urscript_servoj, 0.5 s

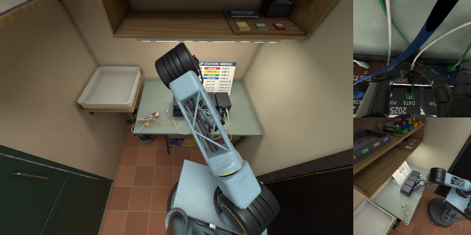R joints -51 57 -38 137 -20 -53 -49, 628 162 45, 65 20 -74, -30 95 0, 4, tips 0 -14 175, 30 124 157, 0 13 177, -30 126 156. Torso joints 600. Base. Camera 6 223 898, 53 16 -83, 28 -96 0
servoj([-0.8887, 0.9864, -0.6548, 2.3963, -0.3428, -0.9216, -0.8612])
rq_move(249)
set_thumb([0.000, -0.014, 0.175])
set_index([0.030, 0.124, 0.157])
set_middle([0.000, 0.013, 0.177])
set_ring([-0.030, 0.126, 0.156])
set_torso([0.600])
set_base([0.000, 0.000, 0.0000])

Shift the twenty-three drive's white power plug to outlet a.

servoj([-0.8833, 0.9894, -0.6540, 2.3791, -0.3461, -0.9137, -0.8581])
rq_move(255)
set_thumb([0.000, 0.014, 0.158])
set_index([0.030, 0.127, 0.155])
set_middle([0.000, -0.031, 0.149])
set_ring([-0.030, 0.126, 0.155])
set_base([0.000, 0.000, 0.0004])
